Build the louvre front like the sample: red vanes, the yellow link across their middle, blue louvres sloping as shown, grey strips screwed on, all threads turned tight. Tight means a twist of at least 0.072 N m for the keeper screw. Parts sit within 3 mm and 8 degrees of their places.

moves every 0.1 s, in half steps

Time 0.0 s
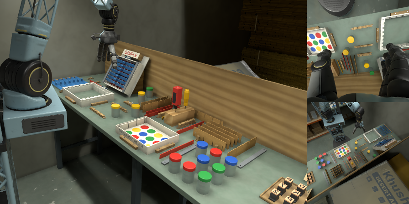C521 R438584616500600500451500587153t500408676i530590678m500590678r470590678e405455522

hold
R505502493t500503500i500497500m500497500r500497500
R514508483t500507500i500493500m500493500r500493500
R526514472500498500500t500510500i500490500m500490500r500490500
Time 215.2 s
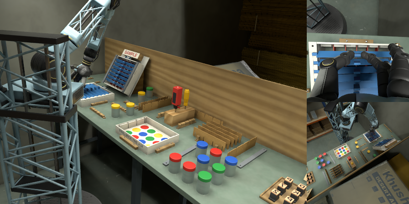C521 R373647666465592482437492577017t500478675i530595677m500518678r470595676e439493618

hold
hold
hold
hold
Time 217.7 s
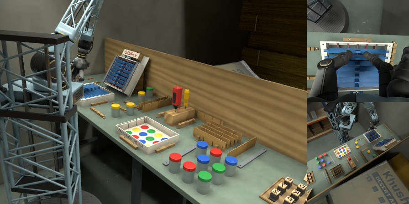C521 R373634665480597489435496576031t500472676i530624657m500526679r470622659e425478610

R497468488516498472500r500504497
R497472488514498475500
R497476492512498479500r500502498
R497482494509498485500
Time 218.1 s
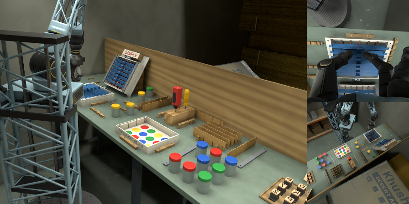C521 R373629663497600499434499575031t500472676i530625657m500526679r470625657e406468602

R500488496505500489500
hold
hold
hold
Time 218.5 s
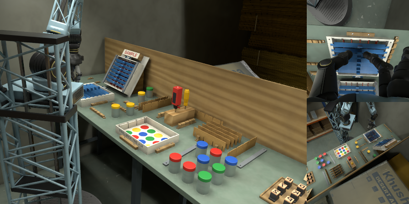C521 R373628663500600500434500575031t500472676i530625657m500526679r470625657e402466600

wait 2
Rt500497502m500503501
Rt500483505m500518504
Rt500458506m500542505
Rt500443500m500550501
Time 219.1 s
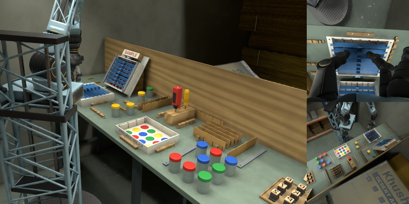C521 R373628663500600500434500575063t500457681i530625657m500544683r470625657e402466600

Rt500451495m500547495
hold
Rt500486495
Rt500493497
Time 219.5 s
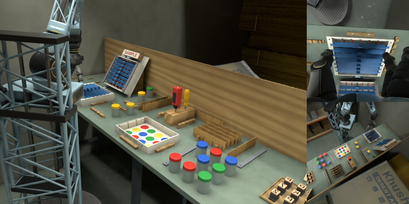C521 R373628663500600500434500575153t500412678i530625657m500588679r470625657e402466600

Rt500496499
R505498493t500501499m500497499
R515492487t500506500m500493500
R526486476t500510500m500491500
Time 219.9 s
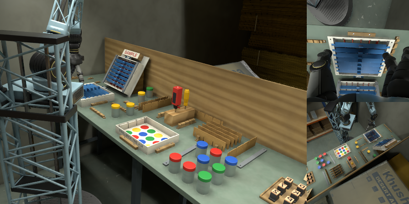C521 R374627661500600500434500575152t500411676i530625657m500586678r470625657e402465598

R535480465t500510500m500490500
R537480464t500510500m500490500
R530484473t500508499m500490499
R517492484t500507499m500490499
